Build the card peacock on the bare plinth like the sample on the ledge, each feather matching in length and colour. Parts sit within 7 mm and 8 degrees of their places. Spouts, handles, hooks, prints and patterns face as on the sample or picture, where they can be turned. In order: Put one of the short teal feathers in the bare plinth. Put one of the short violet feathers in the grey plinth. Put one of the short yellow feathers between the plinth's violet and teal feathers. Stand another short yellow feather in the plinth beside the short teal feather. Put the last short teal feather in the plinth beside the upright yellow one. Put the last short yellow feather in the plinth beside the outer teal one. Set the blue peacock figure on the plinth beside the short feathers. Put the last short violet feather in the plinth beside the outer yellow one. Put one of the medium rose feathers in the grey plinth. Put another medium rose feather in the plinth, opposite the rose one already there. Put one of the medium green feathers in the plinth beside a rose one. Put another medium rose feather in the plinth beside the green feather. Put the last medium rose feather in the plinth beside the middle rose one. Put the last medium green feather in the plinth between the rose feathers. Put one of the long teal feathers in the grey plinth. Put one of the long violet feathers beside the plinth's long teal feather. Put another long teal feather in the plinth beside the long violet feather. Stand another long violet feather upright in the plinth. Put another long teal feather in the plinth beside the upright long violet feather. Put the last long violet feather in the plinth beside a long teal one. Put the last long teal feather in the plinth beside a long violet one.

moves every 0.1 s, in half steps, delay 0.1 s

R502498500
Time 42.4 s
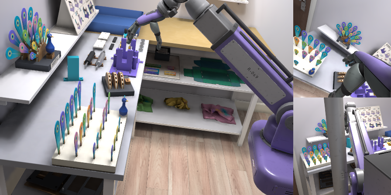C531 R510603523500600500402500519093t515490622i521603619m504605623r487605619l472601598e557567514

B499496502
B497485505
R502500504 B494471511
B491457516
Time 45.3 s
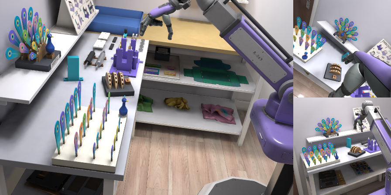C531 R522603551500600500400500507093t515492622i523602619m506604623r491532578l481532572e570567547

R485502460502500500500t500511500i500491503m500489500
R480516443506498500500t500511500i500491502m500489500
R476528433508498500500t500511500i500492501m500489500
R476536431508498498500t500509500i500491501m500489500
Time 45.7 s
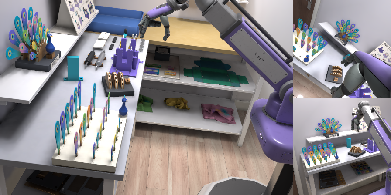C531 R519603543500600502400500507072t515504622i523591622m506591623r492532578l481532571e567567540

R476538433508498498500t500507500i500490500m500489500
R476540433508496500500t500505500i500489500m500488500
R476540433508496500500t500505500i500492500m500488500
R476542431508496500500t500506500i500492500m500489500
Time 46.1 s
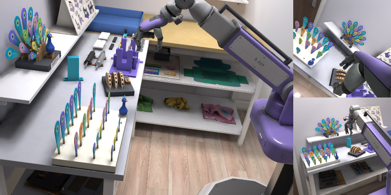C531 R514611529501600508400501505049t515514622i523579623m506577623r492532578l481532571e563573526

R476540433508498500500t500507500i500491500m500492500
R476542433508498500500t500507500m500494500
R478540435508498500500t500508500i500493500m500496500
R478542433508498498500t500509500i500494500
